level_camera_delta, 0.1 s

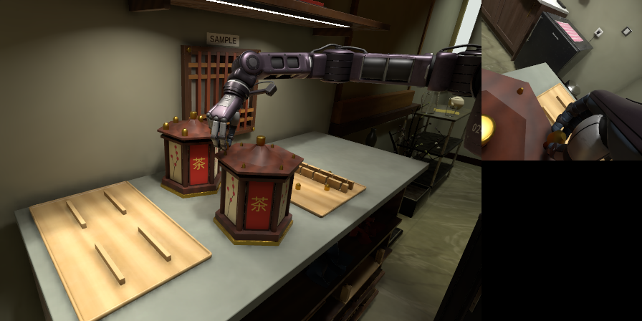R -23 222 651, 0 100 0, -54 0 -84, 11, tips 13 29 104, 20 53 105, 5 52 105, -9 35 47, -18 35 43. Base. Camera 446, 2 37 93, 100 -6 0

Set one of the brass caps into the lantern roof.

R500504502500500500489t501511497i499496499m500494497r500500500l500500500 B500500500
